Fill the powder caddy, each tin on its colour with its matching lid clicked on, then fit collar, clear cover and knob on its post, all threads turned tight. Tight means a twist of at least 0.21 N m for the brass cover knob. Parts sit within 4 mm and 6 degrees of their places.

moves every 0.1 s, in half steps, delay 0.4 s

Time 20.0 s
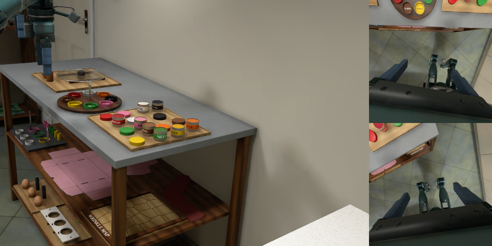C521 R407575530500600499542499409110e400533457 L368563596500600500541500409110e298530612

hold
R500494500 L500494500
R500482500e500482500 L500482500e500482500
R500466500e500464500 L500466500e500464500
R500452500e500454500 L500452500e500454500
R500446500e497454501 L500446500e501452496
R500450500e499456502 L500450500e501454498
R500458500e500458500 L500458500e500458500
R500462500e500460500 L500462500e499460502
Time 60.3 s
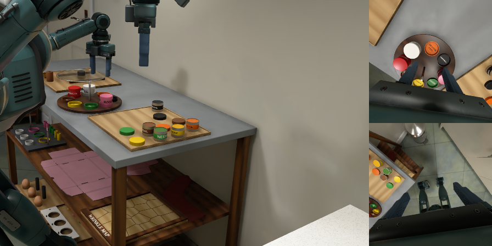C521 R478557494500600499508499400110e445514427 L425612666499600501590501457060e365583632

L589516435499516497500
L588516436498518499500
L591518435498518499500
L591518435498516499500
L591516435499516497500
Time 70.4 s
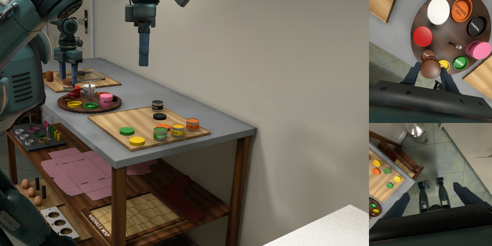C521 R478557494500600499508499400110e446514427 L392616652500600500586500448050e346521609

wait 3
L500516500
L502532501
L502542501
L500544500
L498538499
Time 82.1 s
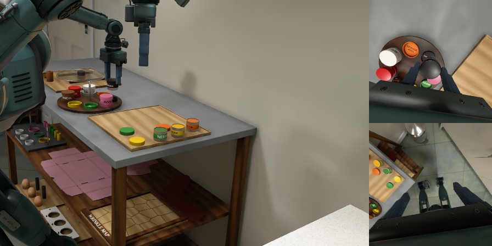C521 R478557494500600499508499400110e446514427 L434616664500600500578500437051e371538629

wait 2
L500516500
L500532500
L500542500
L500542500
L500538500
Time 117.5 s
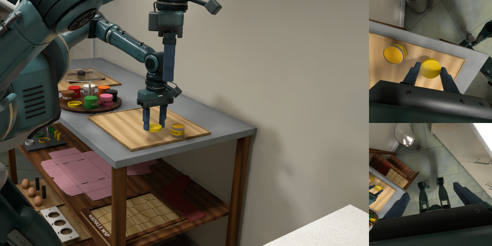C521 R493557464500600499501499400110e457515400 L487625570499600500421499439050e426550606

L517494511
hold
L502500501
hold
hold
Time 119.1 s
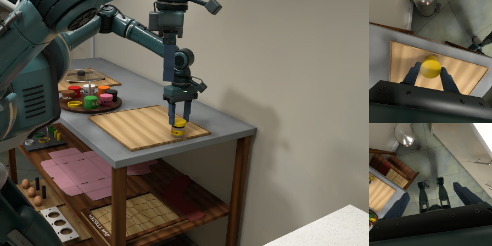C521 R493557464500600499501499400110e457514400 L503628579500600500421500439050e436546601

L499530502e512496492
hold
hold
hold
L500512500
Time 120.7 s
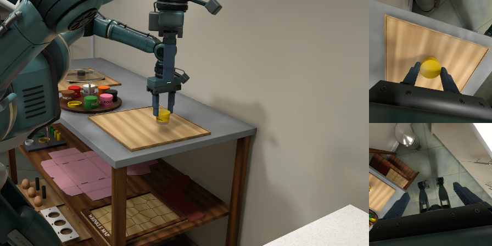C521 R493557464500600499501499400110e457514400 L487621589501600500421501439050e415554610

L403490560e417536477
L404490561e417516477
L404490561e422514475
L405490559e428516471
L406490557e435512469
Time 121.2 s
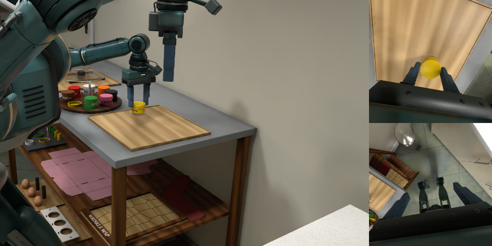C521 R493557464500600499501499400110e457515400 L464620602501600500421501439050e392588608

L406488557e434496471
L405490559e436486472
L405490559e442484472
L408490558e451490472
L408490558e458490475
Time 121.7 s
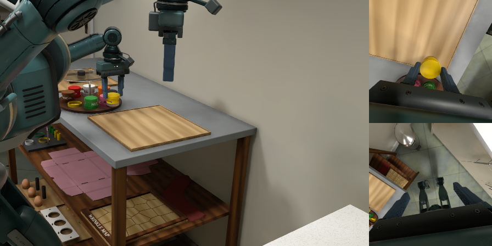C521 R493557464500600499501499400110e457515400 L437617618501600500421501439050e369593599

L414494554
L423500547
L443506535
L462510524
L480510511
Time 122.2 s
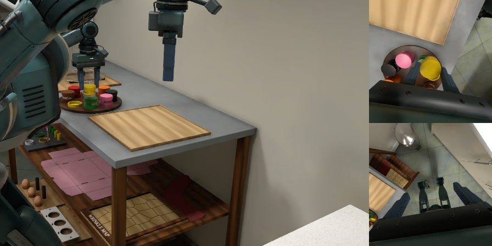C521 R493557464500600499501499400110e457514400 L415615632501600500421501439050e358591593

hold
hold
L500500500499500502500
hold
hold
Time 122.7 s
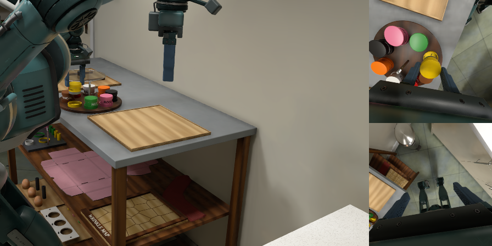C521 R493557464500600499501499400110e457515400 L401616640501600500421501439050e353590589

hold
L500516500
L500532500
L498542499
L499542497
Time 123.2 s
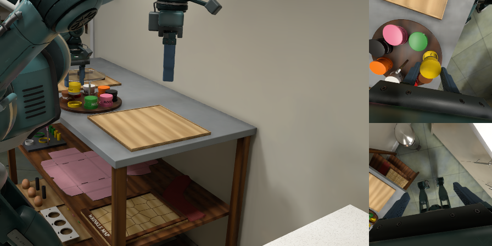C521 R493557464500600499501499400110e457514400 L401616640500600500421500439050e353590590

L501536498
L500528500
L500520500
L500514500
hold
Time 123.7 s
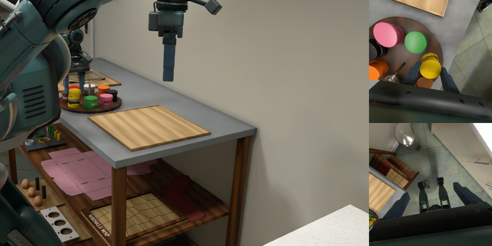C521 R493557464500600499501499400110e457515400 L401624640500600500421500439050e352593588

L500504500
hold
hold
L500504500500500500510
hold
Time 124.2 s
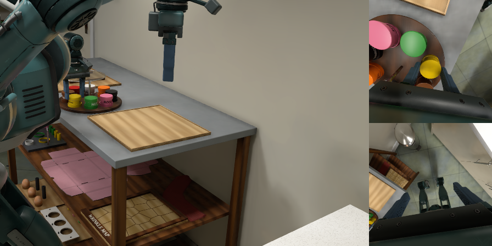C521 R493557464500600499501499400110e457514400 L401629640500600500421500439050e352594587

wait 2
L502486501
L508464501
L533450498500498500500
L569452494500492500497
L598462492500488500500
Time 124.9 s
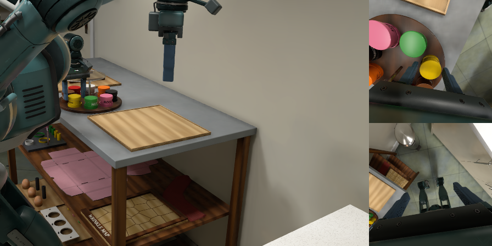C521 R493557464500600499501499400110e457515400 L401629640500600500421500439060e352594586

L610470490500488500491
L607474491500488500488
L598478492500490500500
L580482494500492500500
L558488495500494500500
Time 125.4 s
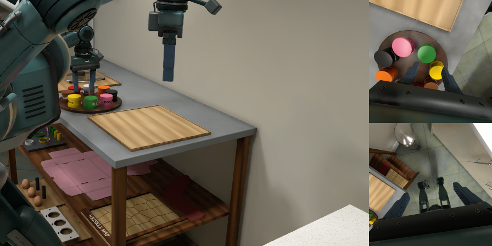C521 R493557464500600499501499400110e457514400 L417618639500600500424500435053e363590597

L533492498501496498500
L513498499
hold
hold
hold
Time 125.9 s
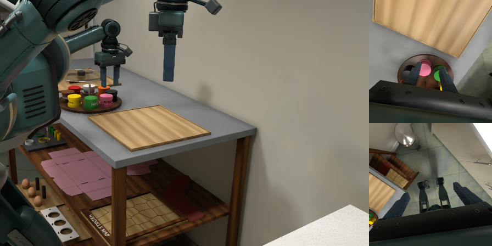C521 R493557464500600499501499400110e457514400 L437613637499600500429500429045e375586604

B499501500
B498503501
B496507502
B493511502
B491514503
B489518504
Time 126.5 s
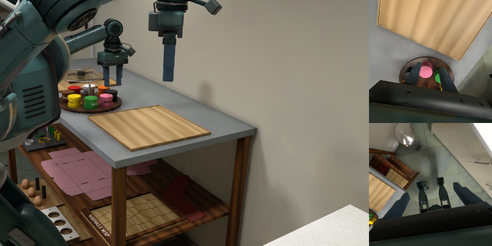C521 R493557465500600499501499400110e456515400 L438613637500600501430501429045e375586605

B487521505
B484524505
B482527506
B481530506
B480532507
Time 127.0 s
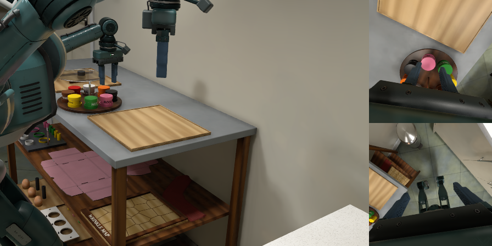C521 R489557472500600499502499400110e454515406 L432613645500600501431501428045e371586611

L500500500 B479534507
B477535508
B476537508
B475538509
B475539509
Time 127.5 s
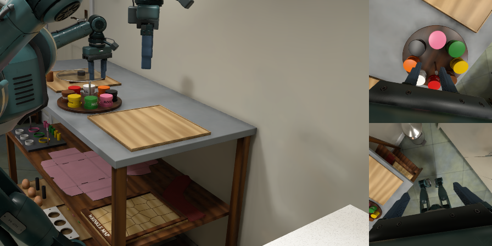C521 R478557492500600499505499400110e443515426 L416613663500600501432501426045e355586628

B474540509
B474541509
B474540509
B475539508
B475538508
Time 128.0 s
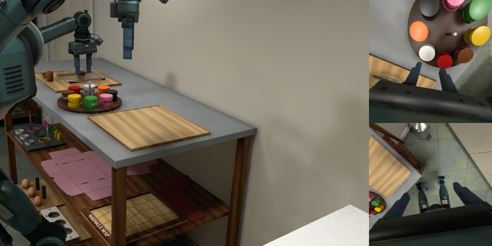C521 R464557515500600499508499400110e432515448 L397613683500600501435501424045e337586647

B476538508
B477536508
B478534508
B479532507
B481530506
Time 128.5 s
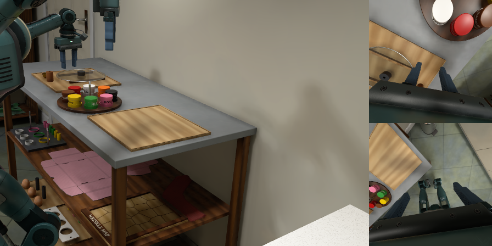C521 R449557537500600499511499401110e419515470 L377613704500600501437501422045e318586666

B483527506
B485524506
B487521505
B489517504
B491514503
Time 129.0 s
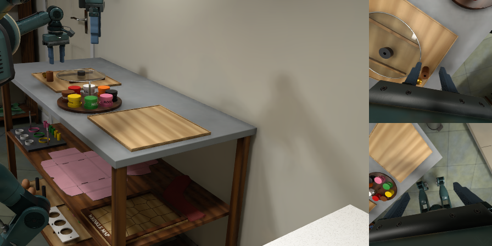C521 R438557554500600499513499401110e410514484 L362613719500600500439501421045e305586678

B493511502
B495507501
B497503501
hold
hold
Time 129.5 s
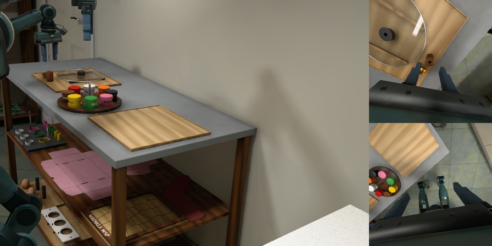C521 R430557565500600499515499401110e403514496 L351613728500600500440501420045e294586688

hold
hold
L503522499
L504542500
L504546501
L502534501
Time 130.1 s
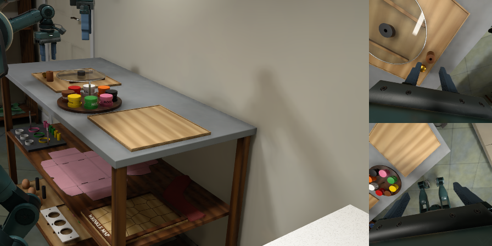C521 R429557566500600499515499401110e402515497 L350613729500600501441501420045e293586688

L501518498
L501506498
hold
hold
hold
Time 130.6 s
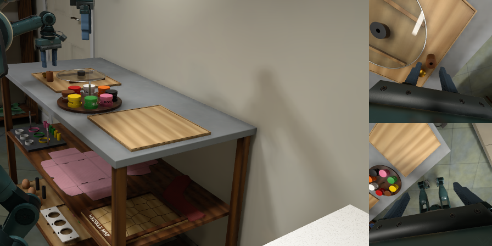C521 R429557566500600499515499401110e402515497 L351622729500600500441500420045e292588687

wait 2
L500512500498492499500
L500524500497484501500
L498534499497482501500
L500536500500482500500
L500532500
L500524500
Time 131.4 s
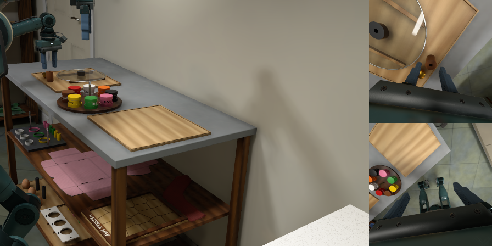C521 R429557566500600499515499401110e402515497 L351623729500600500442500418045e292588687

L500514500
L500508500
hold
hold
L500500500500500500475
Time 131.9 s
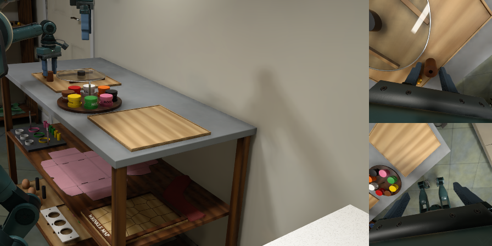C521 R429557566500600499515499401110e402515497 L351631729500600499452499412045e291590686

hold
hold
hold
hold
hold
